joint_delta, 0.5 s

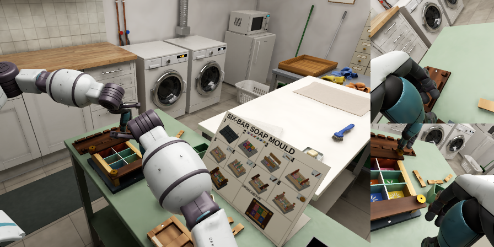R joints 126 62 -68 128 79 -78 39, 642 -171 136, 0 -1 -100, 89 46 0, 30, tips 21 32 154, 34 83 155, 9 83 154. L joints 145 35 -101 106 69 -97 106, 789 113 93, 0 0 -100, -79 -62 0, 21, tips 13 -40 151, 34 -80 154, 9 -82 154. Torso joints 261. Base. Camera 115 -647 728, 72 46 -52, 56 -83 4

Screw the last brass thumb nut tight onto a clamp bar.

R499500499500499501500499t500500500i500500499m500500500 L504486499523509487536508t512509503m500500500 T501 B500500499
